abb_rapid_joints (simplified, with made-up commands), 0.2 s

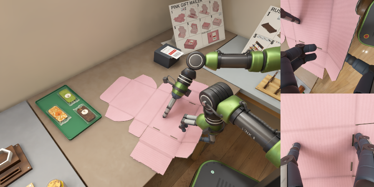R joints -19 1 79 38 -63 90, 480 -33 17, 20 -2 -98, 3 -100 2, 126, tips 0 -76 145, 12 74 147, -12 74 146. L joints -29 -17 103 7 -98 31, 347 92 42, 44 1 -90, -90 -3 -44, 49, tips 0 36 130, 12 -31 131, -12 -31 131. Torso joints 783. Base. Camera 302 546 692, 36 -59 -72, -85 -53 1
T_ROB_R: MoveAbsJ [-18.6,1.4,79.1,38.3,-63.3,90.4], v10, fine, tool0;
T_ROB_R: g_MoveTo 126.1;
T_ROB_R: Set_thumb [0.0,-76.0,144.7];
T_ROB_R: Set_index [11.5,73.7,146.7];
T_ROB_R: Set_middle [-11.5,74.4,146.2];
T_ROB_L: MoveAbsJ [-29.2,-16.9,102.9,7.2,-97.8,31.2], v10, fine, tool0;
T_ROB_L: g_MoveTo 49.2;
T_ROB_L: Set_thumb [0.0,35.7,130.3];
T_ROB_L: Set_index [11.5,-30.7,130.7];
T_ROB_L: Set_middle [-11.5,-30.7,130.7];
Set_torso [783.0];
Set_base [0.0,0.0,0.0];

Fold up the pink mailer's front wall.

T_ROB_R: MoveAbsJ [-18.7,1.6,77.6,38.6,-62.8,89.4], v30, fine, tool0;
T_ROB_R: g_MoveTo 118.1;
T_ROB_R: Set_thumb [0.0,-73.8,145.6];
T_ROB_R: Set_index [11.5,73.6,146.8];
T_ROB_R: Set_middle [-11.5,56.6,152.1];
T_ROB_L: MoveAbsJ [-26.1,-13.0,102.9,6.7,-102.0,28.7], v150, fine, tool0;
T_ROB_L: g_MoveTo 34.2;
T_ROB_L: Set_thumb [0.0,30.5,129.3];
T_ROB_L: Set_index [11.5,-30.8,130.6];
T_ROB_L: Set_middle [-11.5,-30.8,130.6];
Set_base [0.1,-0.1,0.0];
